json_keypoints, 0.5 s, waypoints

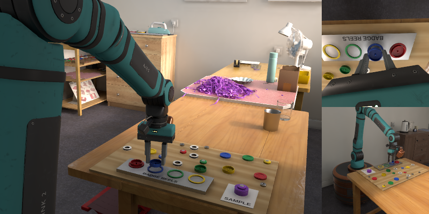R 654 -81 55, 0 0 -100, 0 100 0, 39. Camera -244 -292 508, 94 21 -29, 22 -97 3
{"arm": {"points": [653.9, -81.5, 175.1, 653.6, -110.9, 55.1, 653.6, -52.0, 55.1]}}

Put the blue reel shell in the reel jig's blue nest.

{"arm": {"points": [653.4, -80.6, 157.7, 653.1, -107.3, 37.7, 653.1, -54.2, 37.6]}}
